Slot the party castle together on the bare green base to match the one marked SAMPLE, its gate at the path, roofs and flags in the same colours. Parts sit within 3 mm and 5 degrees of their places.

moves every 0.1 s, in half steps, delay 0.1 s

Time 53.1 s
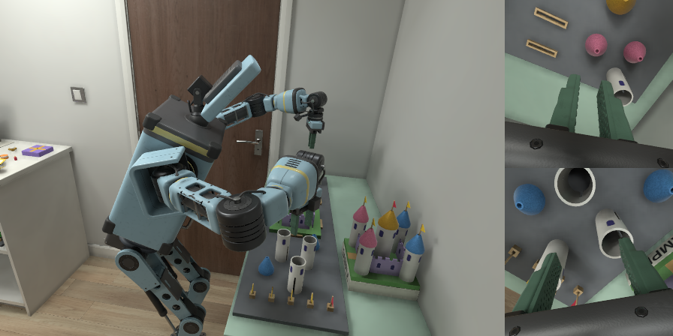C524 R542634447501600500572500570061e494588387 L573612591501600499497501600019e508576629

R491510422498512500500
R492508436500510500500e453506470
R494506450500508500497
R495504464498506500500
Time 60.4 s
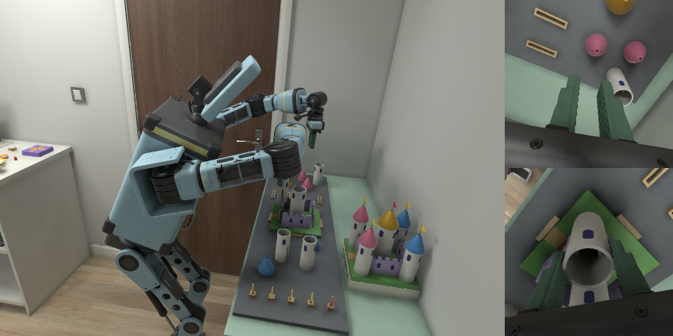C524 R538638539501600499566500575043e526579463 L573612591501600499497501600019e508576629

R500510500
R500510500
R500510500
R500510500
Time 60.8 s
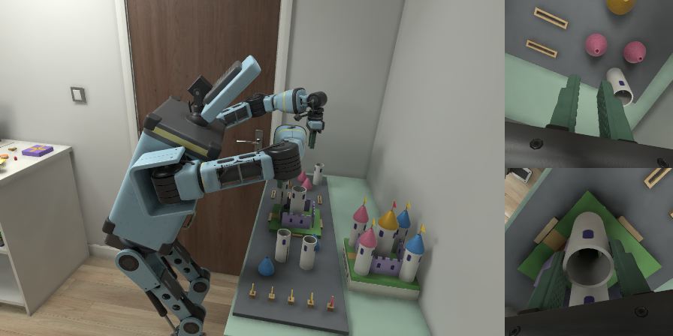C524 R538641539501600499566500575043e527581463 L573612591501600499497501600019e508576629

R500510500
R498510500
R498510500
R500512500
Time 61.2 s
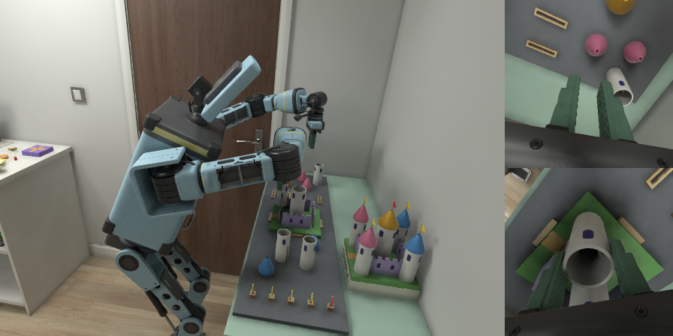C524 R538643539501600499566500575043e527582463 L573612591501600499497501600019e508576629

R502512502
R502510502
R500510500
R500510500
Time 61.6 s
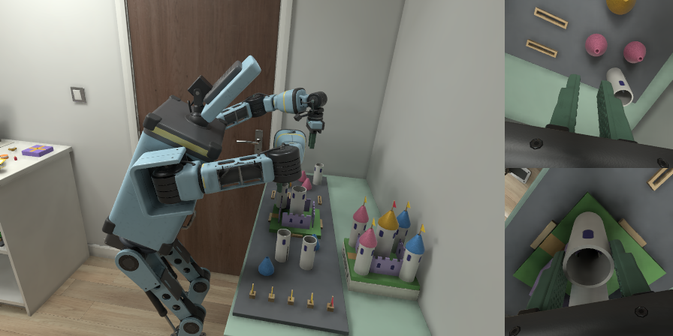C524 R538645540501600499566500575043e527584464 L573612591501600499497501600019e508576629

R500510500
R500510500
R500508500
hold
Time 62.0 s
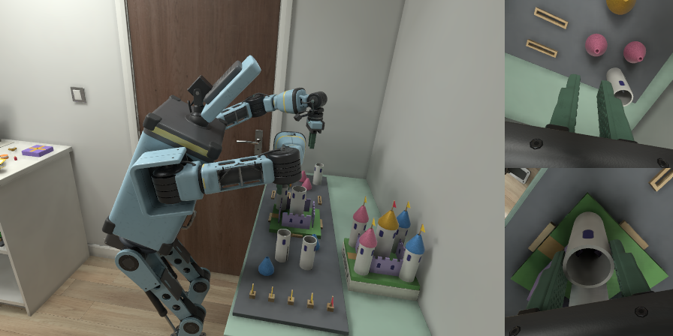C524 R538647539501600499566500575043e527585464 L573612591501600499497501600019e508576629

hold
R498502500
hold
hold
R498502500500500500515
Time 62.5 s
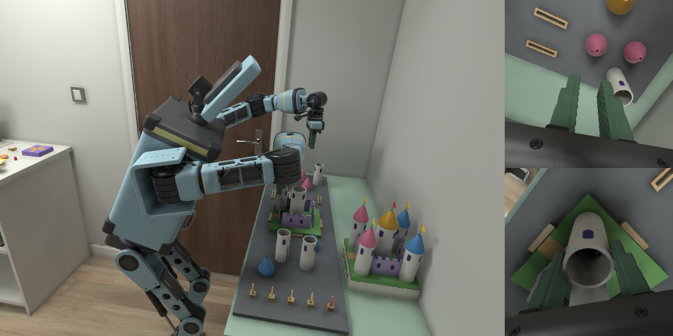C524 R538647539501600499566500575043e527585464 L573612591501600499497501600019e508576629

hold
hold
hold
R500496500
R500480500
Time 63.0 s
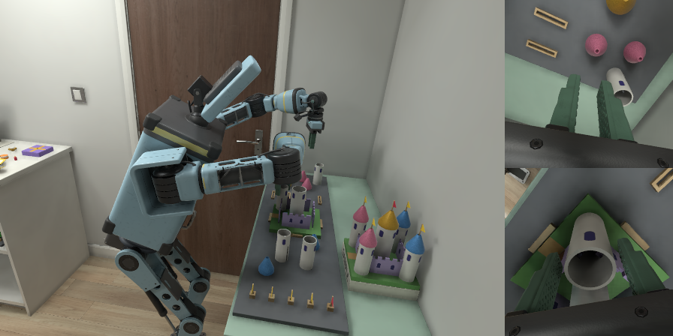C524 R538648539501600499566500575058e527585464 L573612591501600499497501600019e508576629

R500460498e496476500
R502436490e492460490
R505422476e493454478
R510434446500500502500
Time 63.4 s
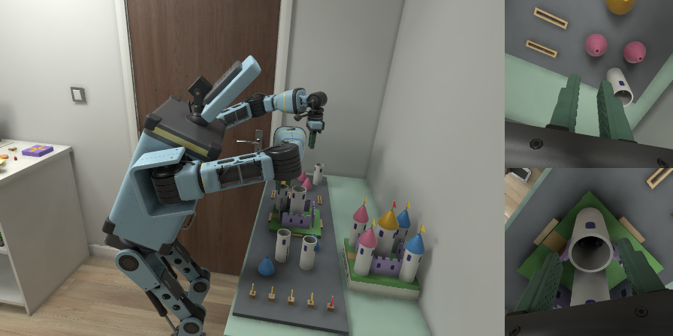C524 R538639539502600499566500575058e527580463 L573612591501600499497501600019e508576629

R513458416
R517478401
R518494393
R518500393500498500500e483502401
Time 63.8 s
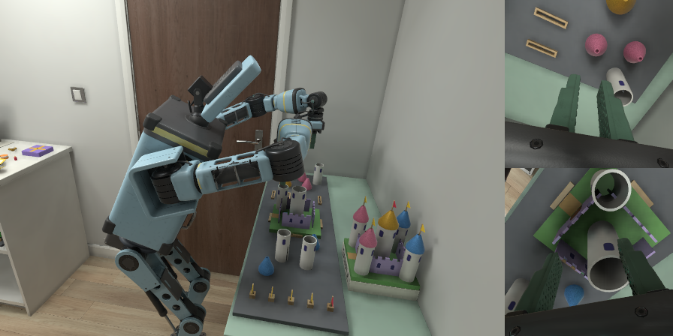C524 R541629522501600499566500575058e525575447 L573612591501600499497501600019e508576629

R518498393e477500407
R518498393e473506411
R518500393e469510415
R518498393
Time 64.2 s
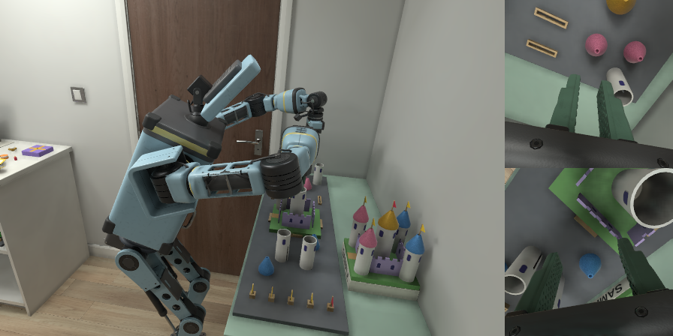C524 R545628498501600499566500576058e520576425 L573613591501600499497501600019e508576629

R518498395
R518500395
R517500399
R515504408e462510447
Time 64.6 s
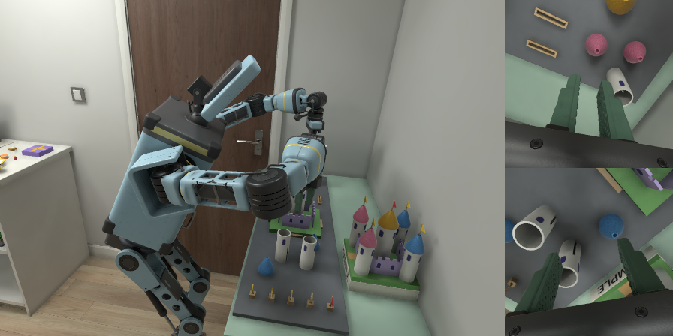C524 R549628475501600500565500576058e512580407 L573612591501600499497501600019e508576629

R513510420e465510457
R510524444e475514469
R505538468e489518484
R504534486e494516490
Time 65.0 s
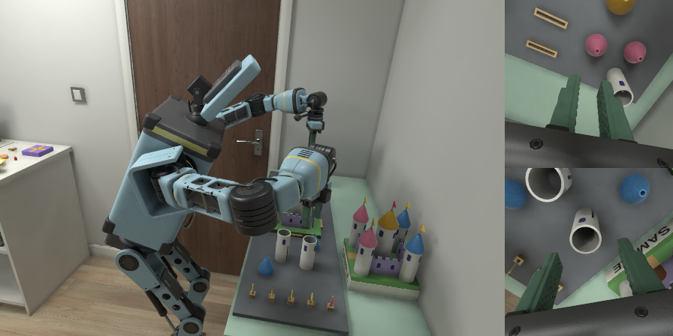C524 R551631458500600500565500576058e504583397 L573613591501600499497501600019e508576629

R502524496e500510498
R500512500
hold
hold
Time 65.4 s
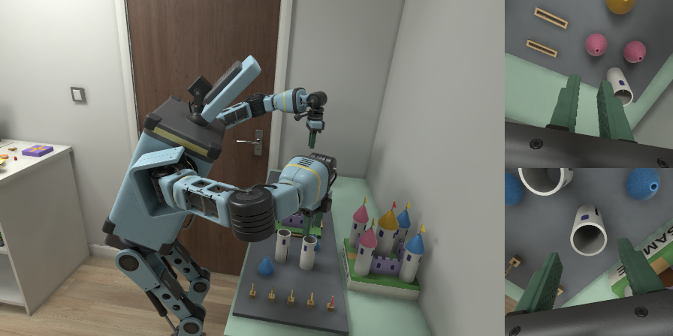C524 R552636456500600499565500576058e503585396 L573612591501600499497501600019e508576629

hold
R500520500500498500500
R500542498500498500496
R502556498
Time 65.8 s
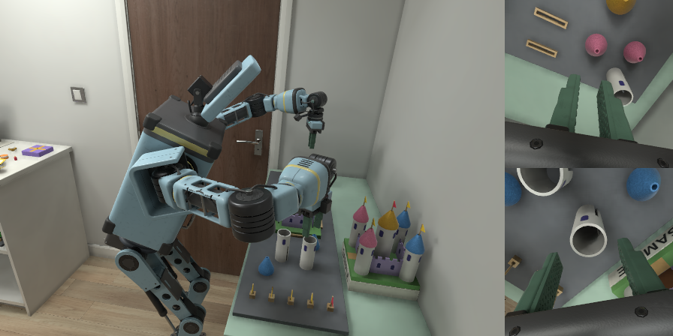C524 R552640456500600499565500576057e504587395 L573612591501600499497501600019e508576629

R502556500500498500496
R500544500
R500530500500500500496
R500514500
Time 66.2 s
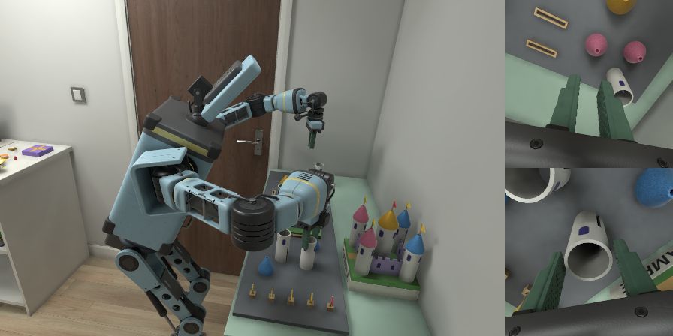C524 R552650456500600499564501577046e504592395 L573612591501600499497501600019e508576629

R500504500500500500496
R500500500
R500500500500500500496
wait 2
R500482502500502498500
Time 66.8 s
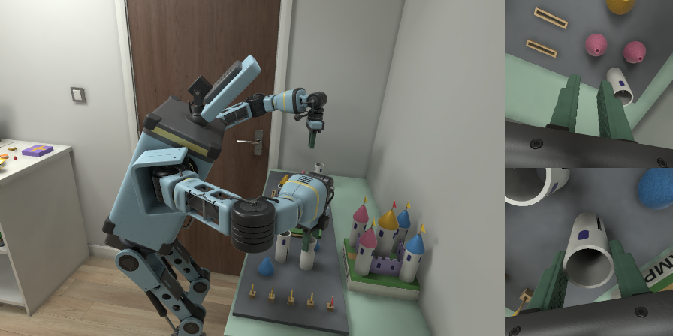C524 R552651456500600499564501577042e504592395 L573612591501600499497501600019e508576629

R498464508e500476504
R487454532500504500500
R476452559500508500500
R469458581498510500500
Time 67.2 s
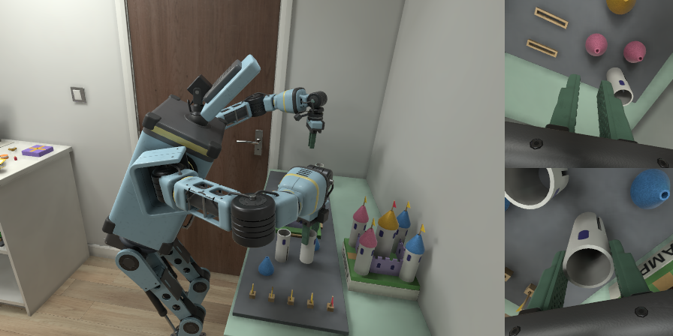C524 R550643460501600499566500575042e506587398 L573612591501600499497501600019e508576629

R467460591500510500500
R465464595500510500500e538472557
R465464595500510500500e536464561
R465464593502510500500
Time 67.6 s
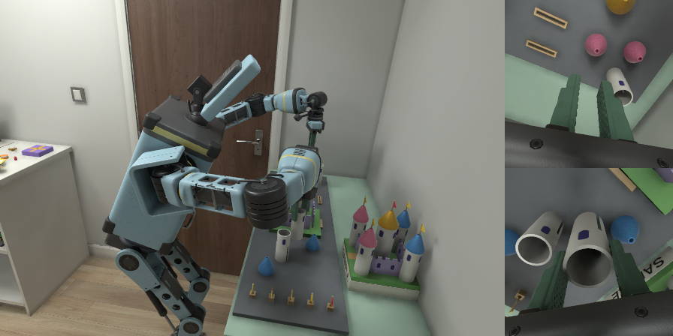C524 R544636478501600498572500570042e513582407 L573612591501600499497501600019e508576629

R467464591502510500500
R469468583500510500500
R474474571500508500500
R478488555502506500500
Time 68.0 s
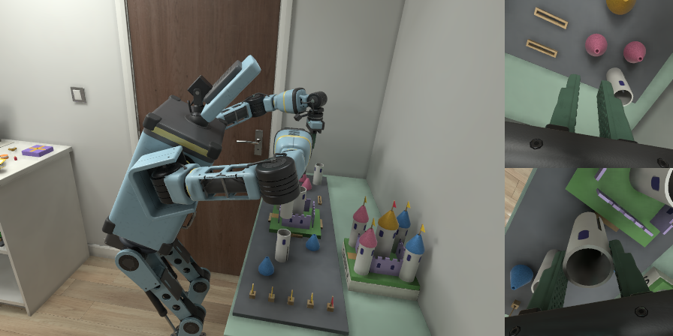C524 R536628497502600498577500564042e519575423 L573612591501600499497501600019e508576629

R485504541502506500500
R491514524
R498516508e502500506
R500510500
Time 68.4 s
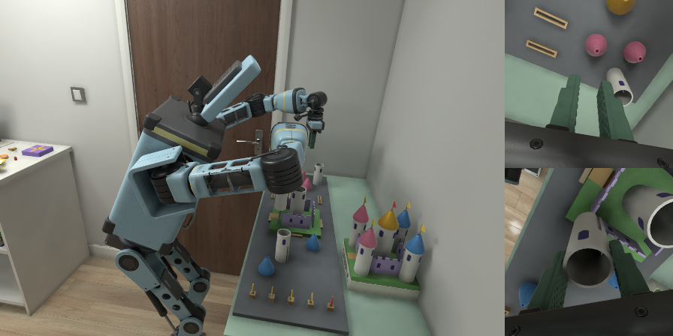C524 R533629507502600499580499561042e522574431 L573612591501600499497501600019e508576629

R500504500
hold
hold
hold
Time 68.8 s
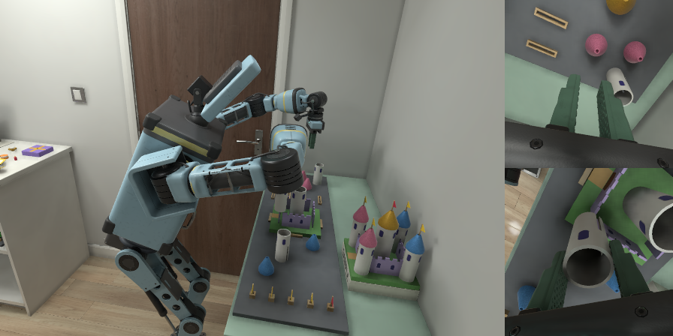C524 R533630507502600499579499561042e522574431 L573612591501600499497501600019e508576629

R500502498
R500506498500500502500
R500508500
R500510500500500502500
R500512500
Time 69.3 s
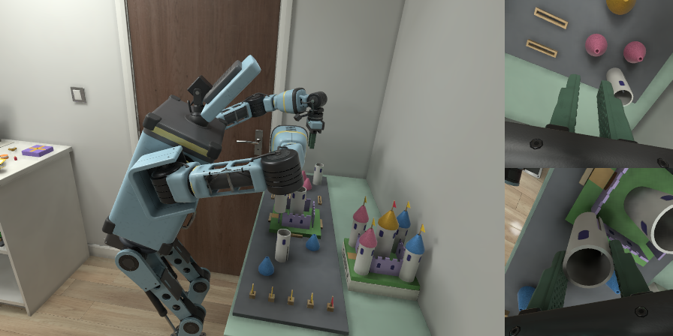C524 R533631507501600499579500561042e522575431 L573612591501600499497501600019e508576629

R500512500
R500510500
R500510500
R500512500
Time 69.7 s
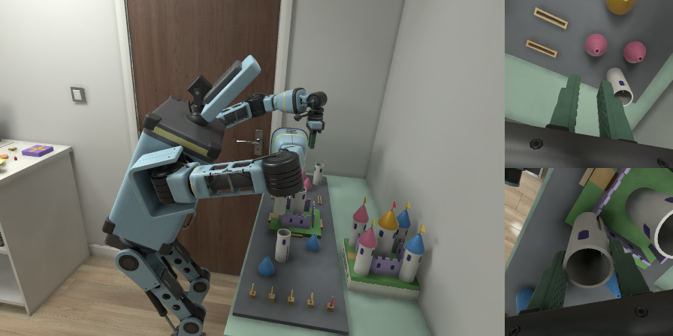C524 R533633507500600499579500561042e522576431 L573612591501600499497501600019e508576629

R500512498
R500510498
R500510500
R500512500
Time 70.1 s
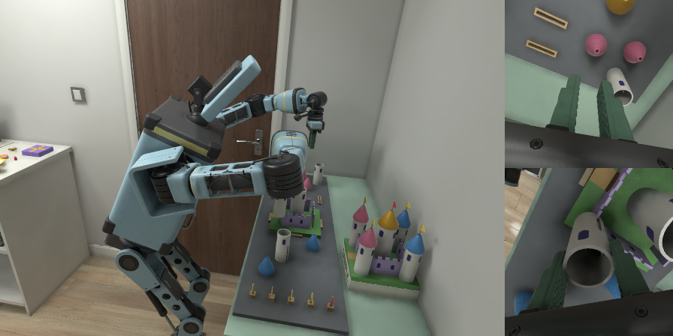C524 R533636507500600499579500561042e523578431 L573612591501600499497501600019e508576629

R500512500
R500510500
R500510500
R500510500
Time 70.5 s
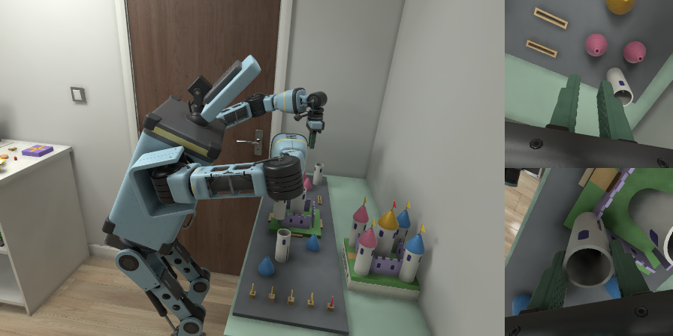C524 R533638507500600499579501561042e523579431 L573612591501600499497501600019e508576629

R500510500
R500510500
R500512500
R500512500
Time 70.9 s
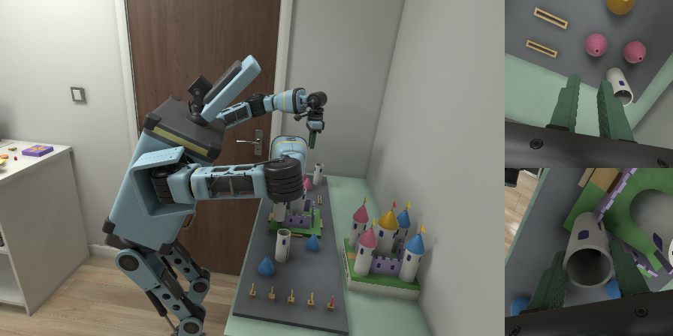C524 R533640507500600499579500561042e523580431 L573612591501600499497501600019e508576629

R500512500
R500510500
R500510500
R500510500
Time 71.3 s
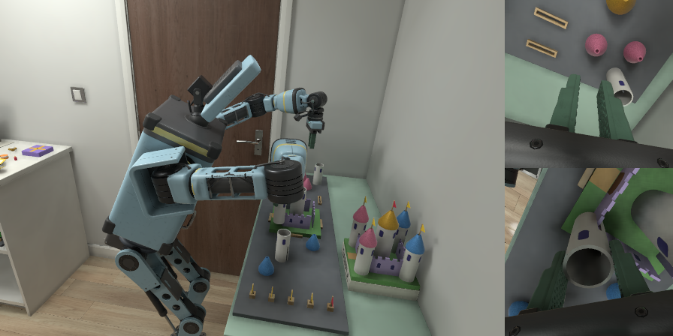C524 R533643507500600499579501561042e524582431 L573612591501600499497501600019e508576629

R500512500
R502512500
R502510500
R500510500
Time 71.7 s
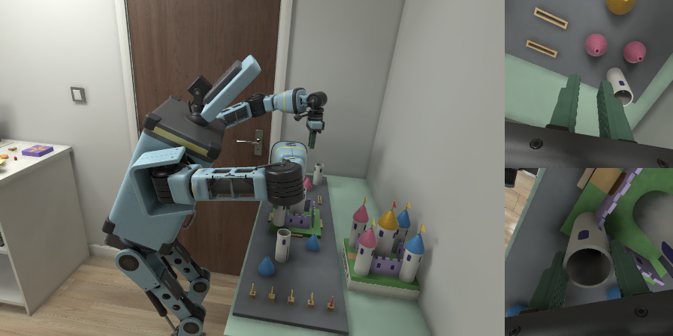C524 R533646507500600499579500561042e524583431 L573612591501600499497501600019e508576629

R500512500
R500508500
hold
hold
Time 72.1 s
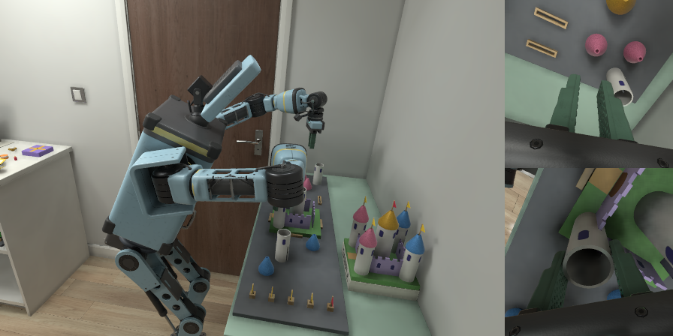C524 R533647507500600499579500561042e524584431 L573612591501600499497501600019e508576629

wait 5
R498500502
hold
hold
R500500500500500500516
hold
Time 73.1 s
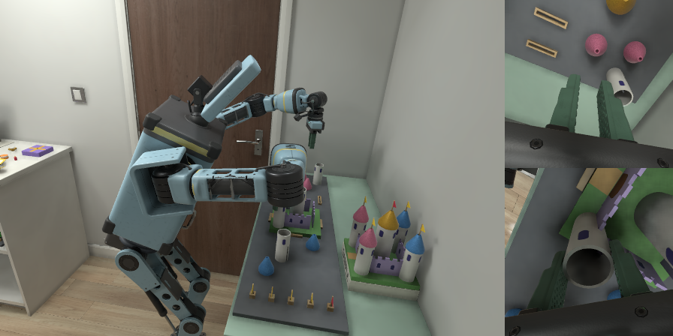C524 R533647507500600499579500561042e524584431 L573612591501600499497501600019e508576629

hold
hold
R500496500
R500482500
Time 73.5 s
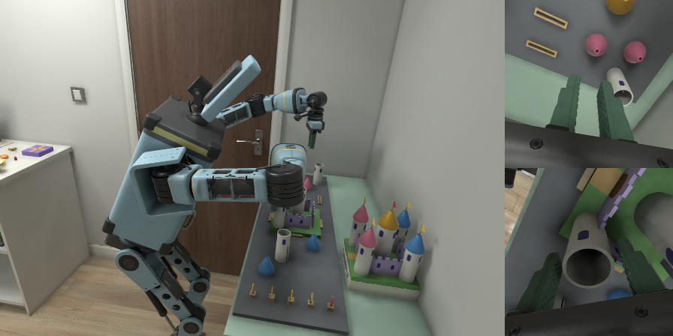C524 R532647507500600499579500561058e524584431 L573612591501600499497501600019e508576629

R500464496
R499452482500490500500
R499448460500478500500
R498466430500464500500
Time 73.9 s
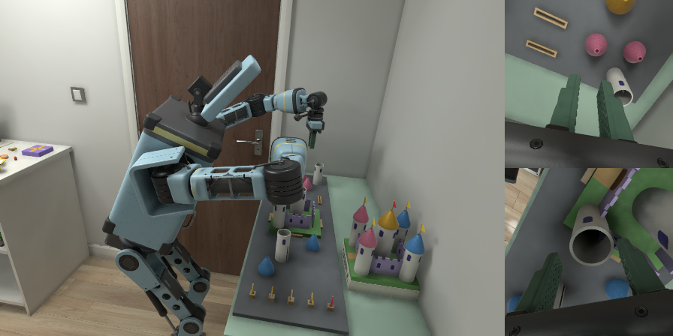C524 R532639504500600499576500565058e523581429 L573612591501600499497501600019e508576629

R499490406500452500500
R500500398500446500500e455510412
R499502402498448500500
R499500412498452500500
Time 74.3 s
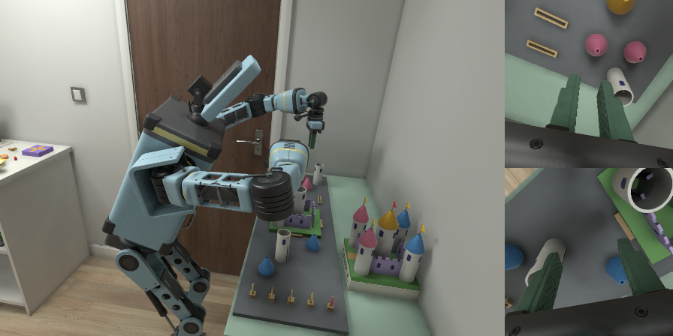C524 R532636484501600499548500588058e515582412 L573612591501600499497501600019e508576629

R499500424498458502500
R500502436498466502500
R500502448500474500500
R499500462500480500500
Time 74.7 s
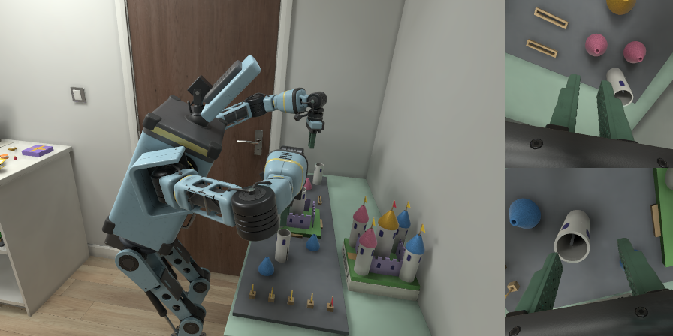C524 R532636467500600499518501598058e503586395 L573612591501600499497501600019e508576629

R501498476500486500500
R500500488
hold
R500500500498500500500
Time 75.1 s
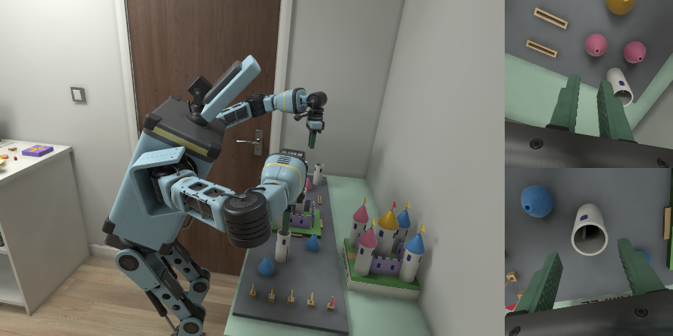C524 R532636463500600499511501599058e501587393 L573612591501600499497501600019e508576629

hold
hold
hold
R502522502502500500500
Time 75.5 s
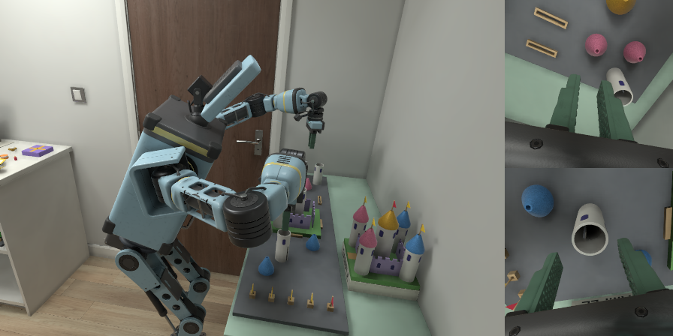C524 R532636463500600499511501599058e501587393 L573612591501600499497501600019e508576629

R502544502502498500496
R500556500e502518500
R502556500500500500496
R500544502
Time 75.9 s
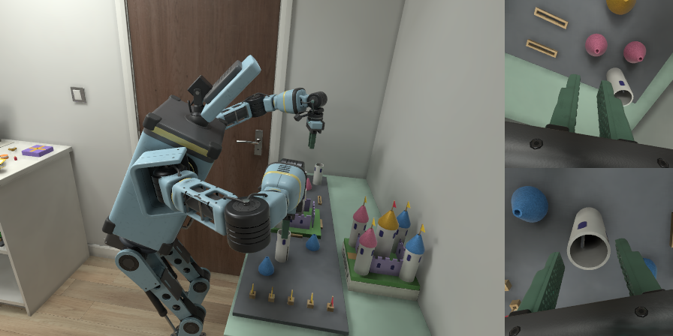C524 R532646464500600499510501599050e501590393 L573612591501600499497501600019e508576629

R500530502500500500496
R500516500
R500506498500500500496
hold
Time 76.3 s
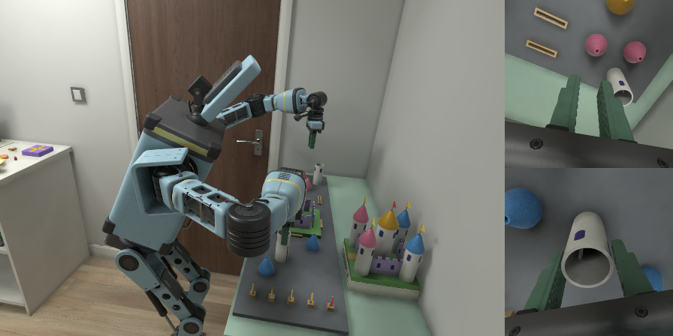C524 R532651464500600499510501599043e502593393 L573612591501600499497501600019e508576629

R500500500500500500496
hold
hold
R498478500
R500454502500496498500
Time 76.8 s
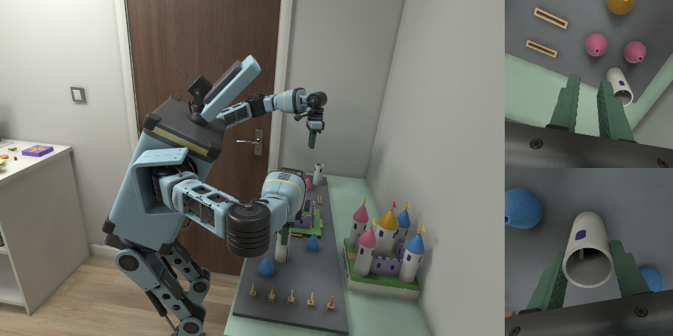C524 R532650464500600499510501599043e502592393 L573612591501600499497501600019e508576629

R508432512500480498500
R515426523500464500500
R527444531500450502500e525470529
R533470537500440500500
